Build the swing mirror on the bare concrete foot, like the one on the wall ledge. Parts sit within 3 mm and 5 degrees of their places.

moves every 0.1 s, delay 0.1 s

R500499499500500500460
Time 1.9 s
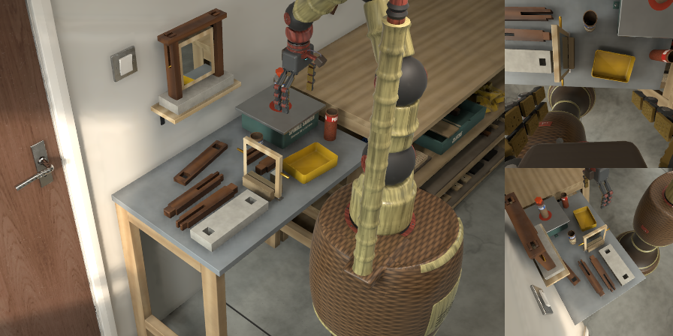C539 R531791689500600500562500579132e567661612

R497500498500497501460
R490503498501493501460
R479510497502486502500
R468520497502479504460
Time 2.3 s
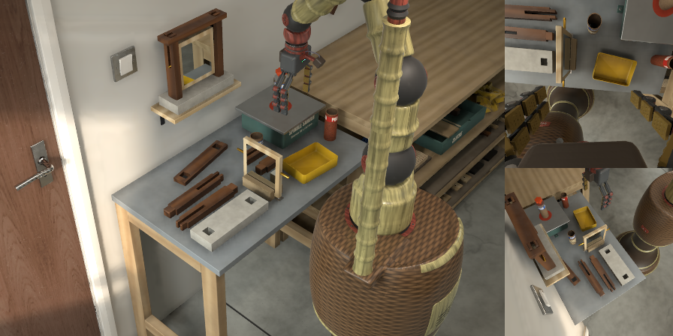C539 R528793689499600501556500583126e567661612

R459528496502474506460
R455532496503471508460
R454534495502469509460
R454534494501468510462
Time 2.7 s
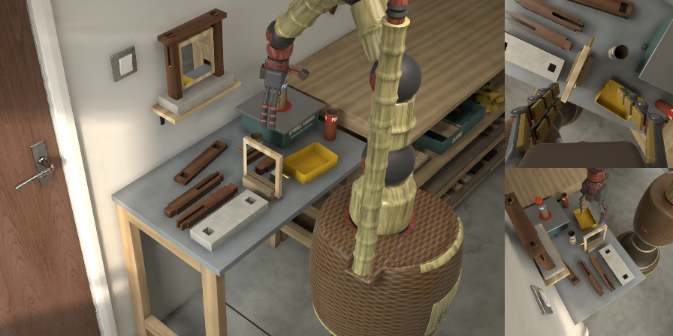C539 R508807687489599501515501599087e557667621

R453534495500469511500
R453534494500470511500
R453534493499470510500
R453534493498471510500
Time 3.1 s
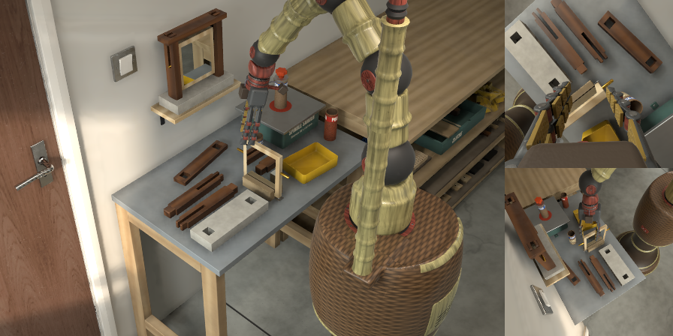C539 R488822685477597492471501596058e546678632

R454535492497472510500
R455536492496474509500
R458536492495476508500
R463537493496480507500
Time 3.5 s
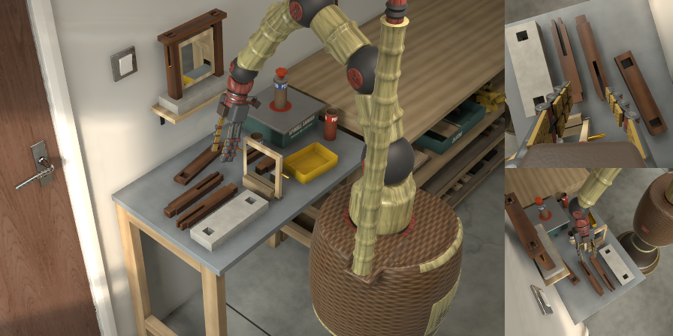C539 R469838681473593477437501578058e533695643

R472536494497485506500
R482532495498490504500
R490524497499494503500
R496515499
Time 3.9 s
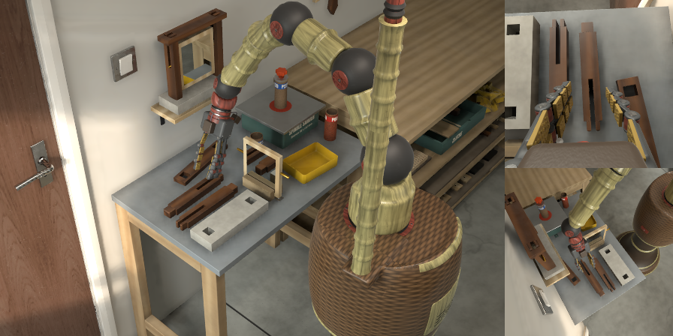C539 R460852680473591468425501566058e524709649

R499507500
R501502500500500501500
hold
hold
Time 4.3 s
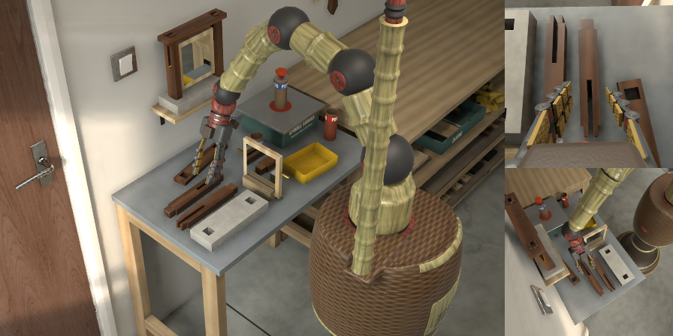C539 R460854680472591468424500565058e524711650

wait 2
R501497499
R501496499
hold
R501498499
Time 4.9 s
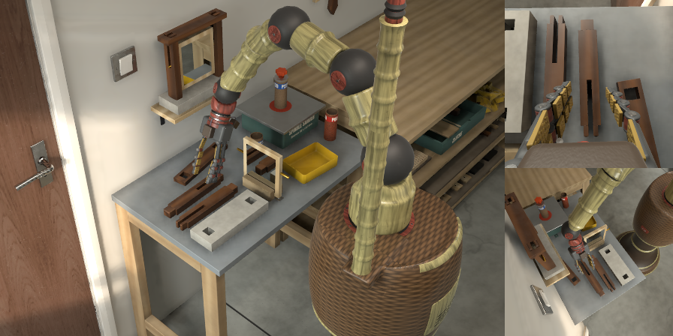C539 R460853680472591468424500565058e524710650

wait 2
R501502499
R501506499
R501513499
R501517499500501500500
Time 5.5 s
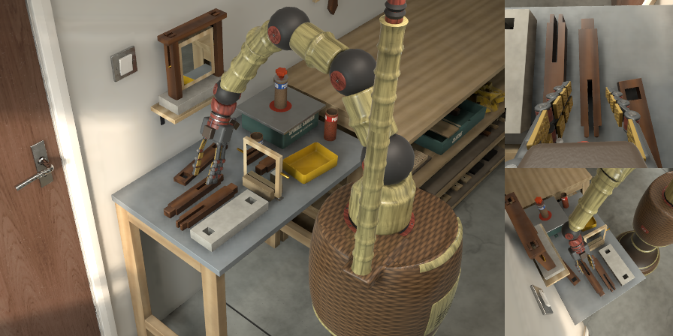C539 R460856680472591468424500565058e523712651

R501518499
R501515499
R500509500
R501505499
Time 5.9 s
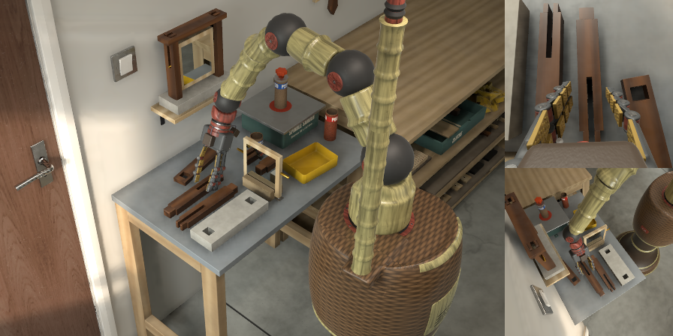C539 R460863679472591468425500566058e522718653

hold
R501500499
hold
hold
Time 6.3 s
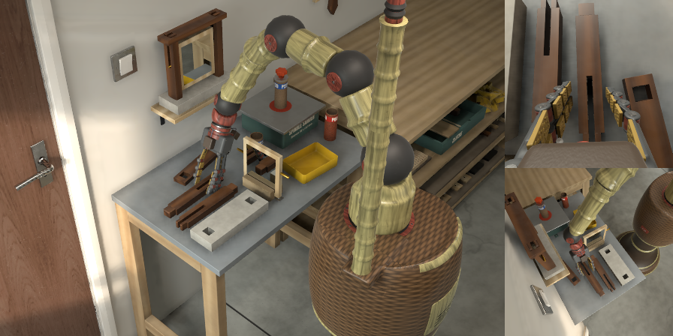C539 R460864679472591468425500566058e521718653

R501498499500500500460
R501498499500500500460
R501498500500500500460
hold
R501498499500500500460
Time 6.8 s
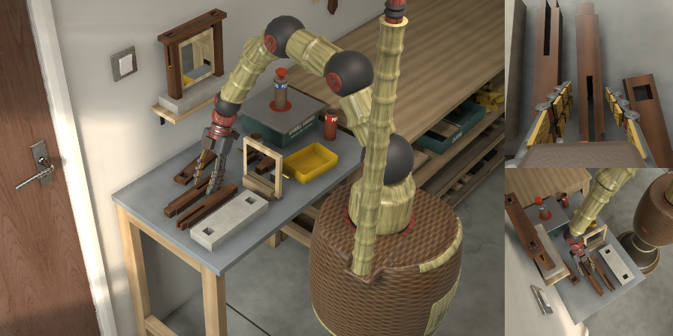C539 R460864680472591468425500566052e521718653

R501498499500500500460
R501498499500500500460
hold
hold
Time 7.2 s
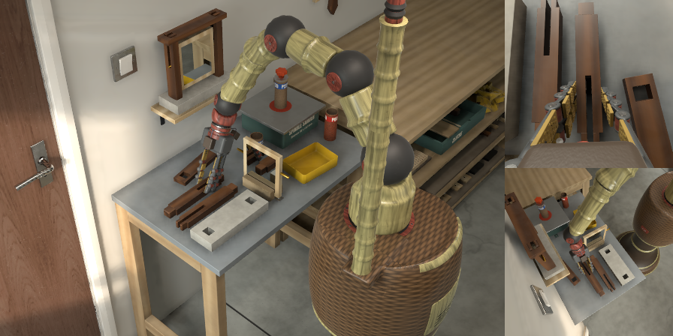C539 R460864679472591468425500566039e521718653

hold
R500492499
R501484499501502500500
R501472497503507498500
R503465494504513495500
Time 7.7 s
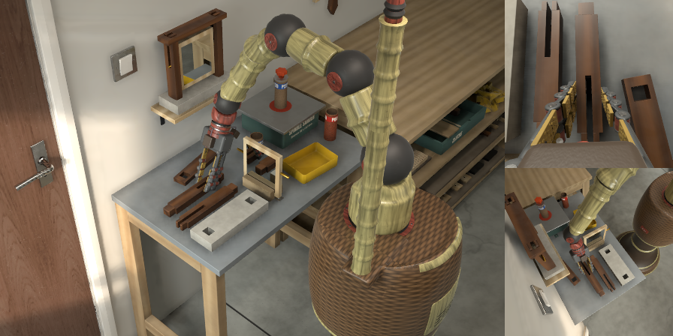C539 R460861679472591470426500568039e523712650

R503463490506520492500
R504468488507524490500
R504475488506526489500
R504481489505526489500
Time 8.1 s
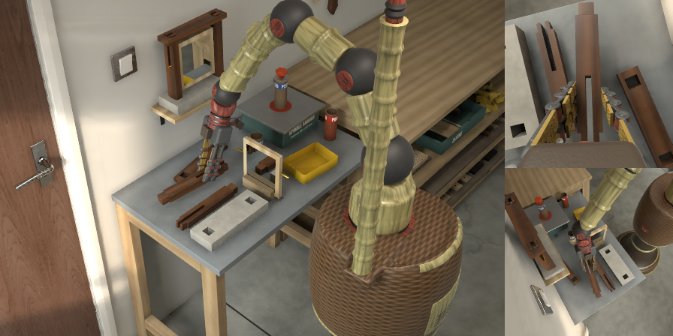C539 R462847675476596487450499587039e525696638

R504485489503526489500
R505486488502526489500
R506485487501528488500
R506484486500530487500
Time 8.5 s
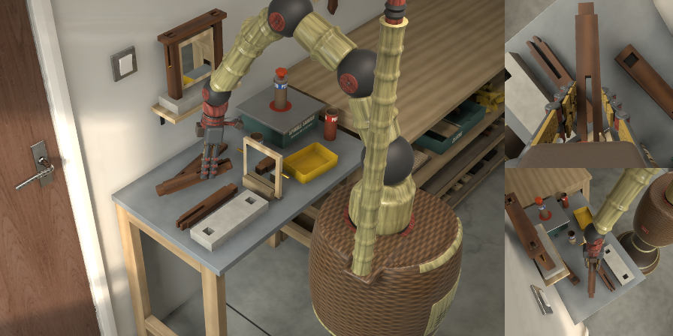C539 R463841671489599498486500599039e522690630

R506483484499533486500
R506482482497536486500
R507482480495538487500
R507481479493539487500
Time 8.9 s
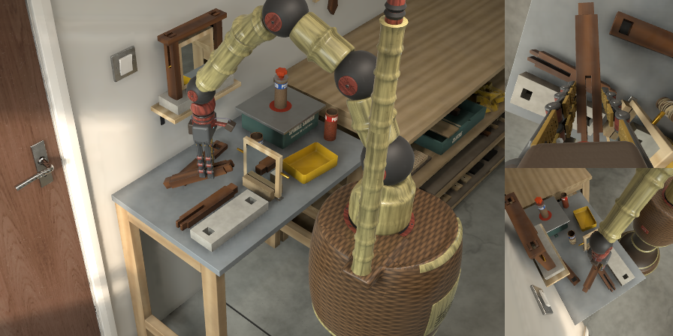C539 R465834663508600497535500594039e519688625

R507481478491539488500
R506481478489538489500
R506481477487537491500
R505481477486536492500
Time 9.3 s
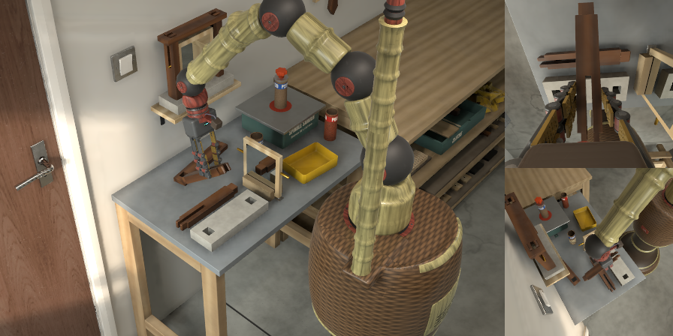C539 R467827654517596477579500561039e519688627

R504482477485535494500
R503483477484534495500
R503483478483532497500
R502483479482531500500
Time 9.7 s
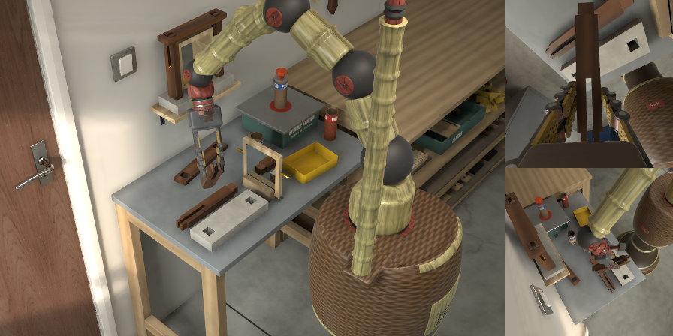C539 R469820645508587452599500516039e523686631

R502483479482530502500
R501483480482528503500
R501484481481527505500
R501486481481526506500
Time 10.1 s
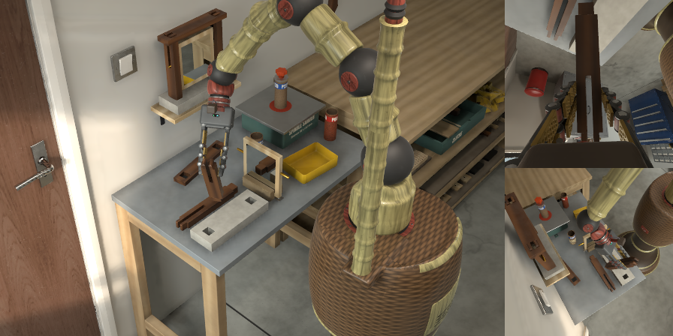C539 R469814636482572433597501474039e532684634

R500489482482525508500
R500494483484523509500
R500502486486520509500
R500509490489516508500
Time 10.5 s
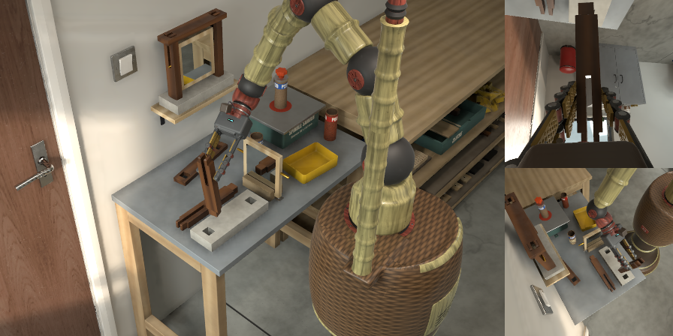C539 R469811628451552430582500443039e537685637

R500511494493511506500
R501509498497506503500
R501505499
hold
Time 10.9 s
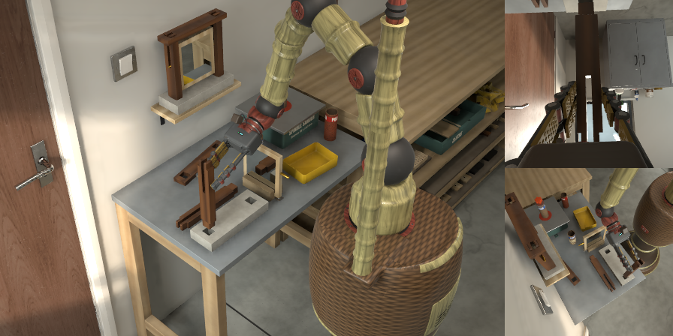C539 R469816626439542433574500432039e537690641

hold
hold
R501501499
R501504498
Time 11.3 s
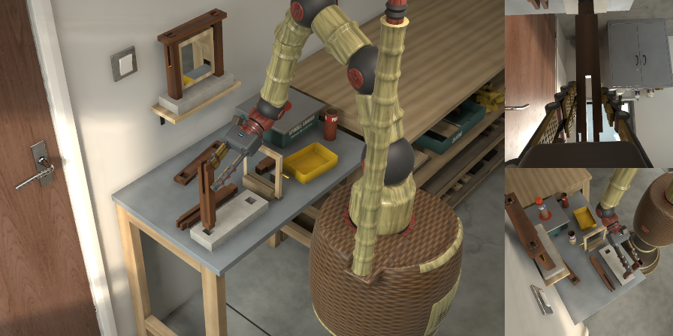C539 R469816626439542433574500432039e537690641

R502507498501501500500
R502510498
R502512498
R501513499
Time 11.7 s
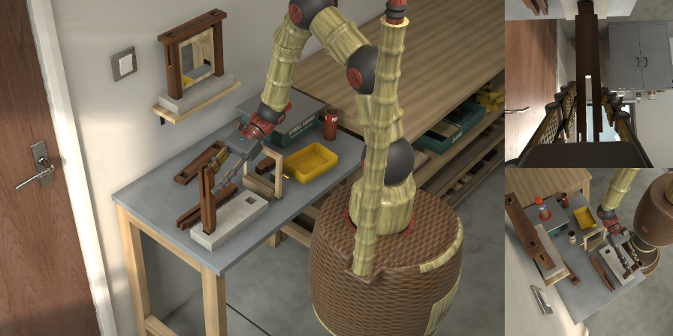C539 R469820625438543434573501432039e536692642

R501514499
R501512500500500500500
R501509500
R501505500
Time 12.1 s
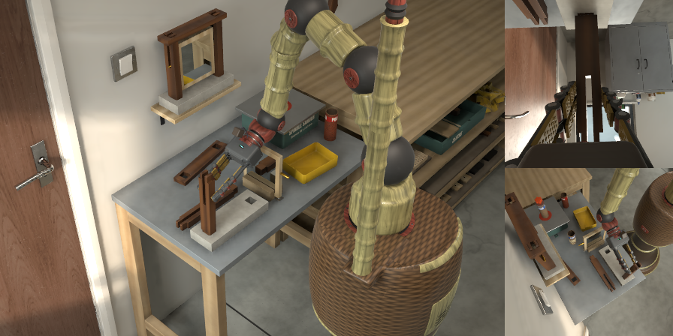C539 R469826626438542434573501432039e533698645

hold
R501502499
hold
hold
R501502499501500499519
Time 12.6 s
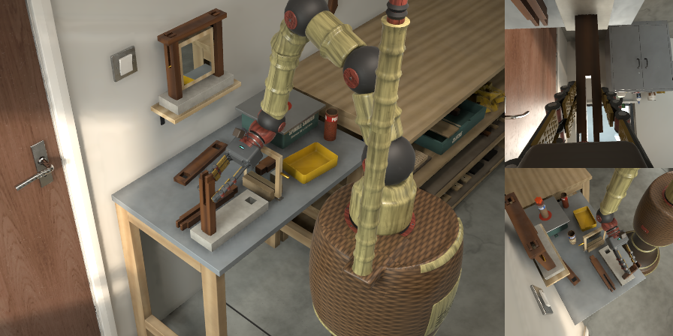C539 R469826626438542434573501432039e533698645

hold
hold
hold
hold
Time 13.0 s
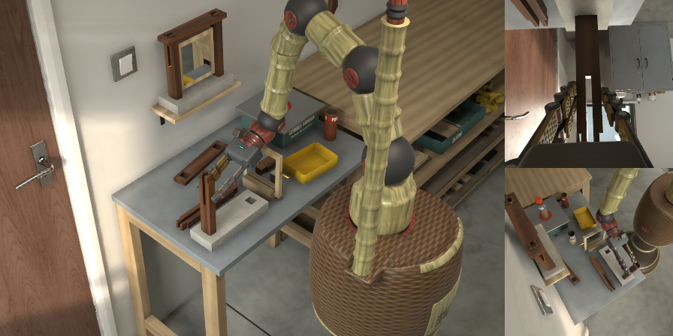C539 R469827626438543434573500432044e533699645

hold
hold
hold
hold
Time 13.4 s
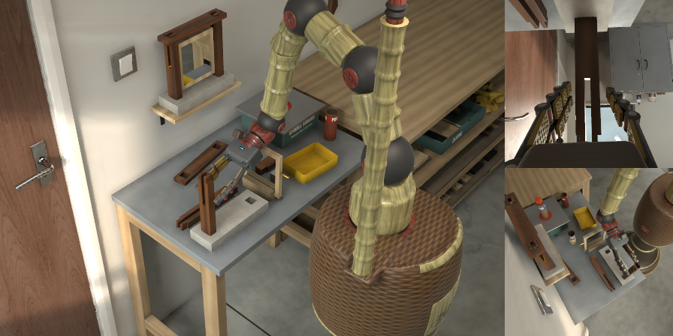C539 R469827626438543434573501432058e533698645

hold
R504496503
R508492507501500500500
R512487515503500498500
R513486522506500495500
